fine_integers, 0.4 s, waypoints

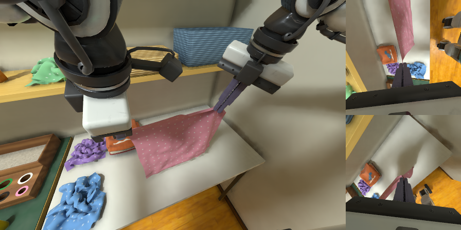R 408 -220 1163, 28 12 -95, -67 -69 -29, 2. L 367 69 1160, 33 18 -93, -93 -13 -35, 2. Base. Head -12 40. Camera 153 -18 1376, 75 -16 -64, -21 -98 0
40789,-22005,116270,-26784,11169,-3210,239,36670,6890,116000,-21166,18011,-1953,188,0,0,0,-2082,6996

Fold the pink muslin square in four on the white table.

40796,-22301,116120,-26156,12406,-3058,92,36620,7198,115725,-21207,17968,-1753,404,7,2,0,-2080,6993
